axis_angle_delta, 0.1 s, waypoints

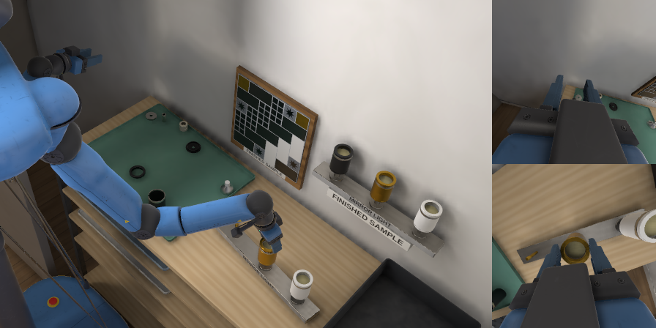R 503 -572 153, 28 -8 -96, -27 -96 0, 56. L 518 273 360, 94 12 -32, 12 -99 0, 42. Base. Camera -368 -1126 1573, 54 42 -73, 68 -73 8

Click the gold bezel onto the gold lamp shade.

right position: 0.0 0.0 -0.2; rotation: -0.39 0.34 0.85 0.2; gripper: 4.4
left position: 0.0 0.1 -0.1
base: 0.0 0.0 0.0
